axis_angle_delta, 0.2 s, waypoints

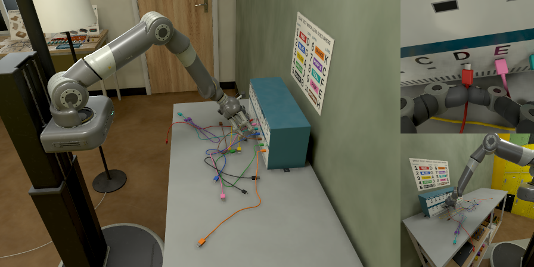R 753 314 58, 68 2 -73, -13 -98 -15, 0, tips 0 -11 159, 30 98 175, 0 8 161, -30 94 177. Base. Camera 510 -1015 893, 0 83 -55, 100 -4 -5

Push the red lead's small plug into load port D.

position: 0.0 0.1 -0.1; rotation: -0.52 0.14 0.84 0.4; thumb: 0.0 1.1 -0.7; index: 0.0 -0.3 0.1; middle: 0.0 -1.8 -1.2; ring: 0.0 0.0 0.0
